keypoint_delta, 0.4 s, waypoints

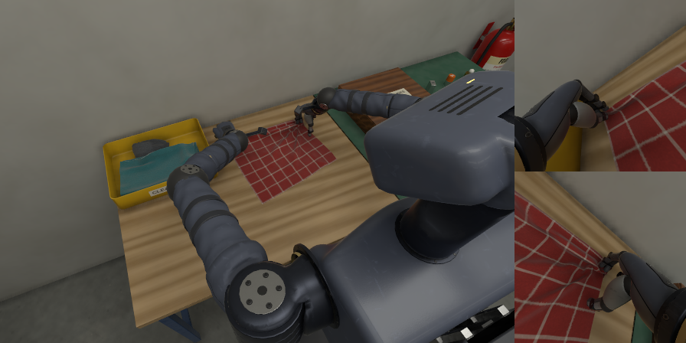R 181 857 841, 5 99 -11, -40 12 91, 70, tips 15 8 125, 22 95 122, 6 91 123, -10 40 66, -22 39 59. L -123 845 767, -12 96 26, 38 29 -88, 0, tips 16 -38 125, 24 -50 126, 5 -46 125, -10 -43 56, -22 -42 51. Base. Camera 875, -1 81 59, 100 1 0

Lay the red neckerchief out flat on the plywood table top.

R497503511499499503505500491t500500500i502489504m500499503r500500500l500500500 L495509513504502490503503491t501481494i497509497m500507496r500500500l500500500 B500500500
